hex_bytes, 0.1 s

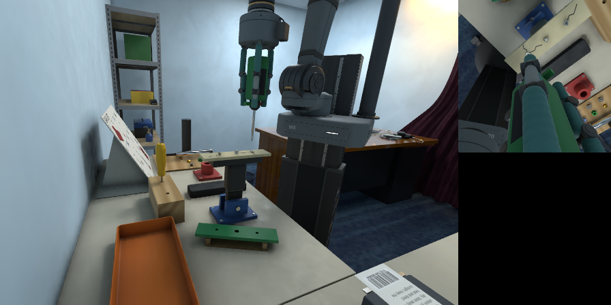R 68 33 606, 0 100 -1, -90 0 -44, 48. Base. Camera 1169, 1 28 96, 100 -5 0

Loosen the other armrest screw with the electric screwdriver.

7FF7F8801800800800B1C800800800
